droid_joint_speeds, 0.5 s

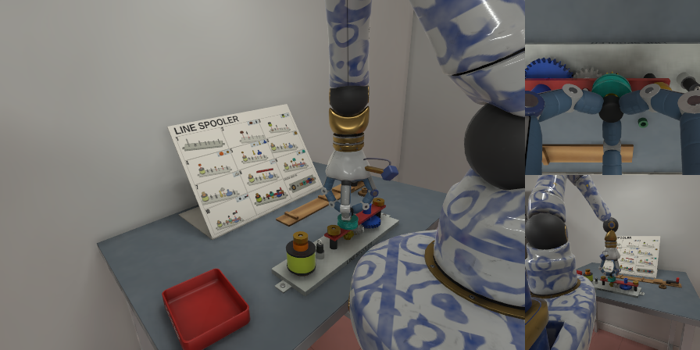R joints -13 26 -58 141 44 32 -117, 278 -184 873, -1 0 -100, 81 58 -1, 16, tips 0 -18 132, 14 7 131, -13 7 131. Torso joints 530. Base. Camera 178 395 1185, 43 -83 -35, -90 -43 -8

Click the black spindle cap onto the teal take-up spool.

[0.03, 0.01, 0.04, 0.00, 0.03, -0.02, -0.03, 0.99, 0.000, 0.000, 0.000, 0.000, 0.000, 0.000, 0.000, 0.000, 0.000, 0.000, 0.000, 0.000, 0.000]
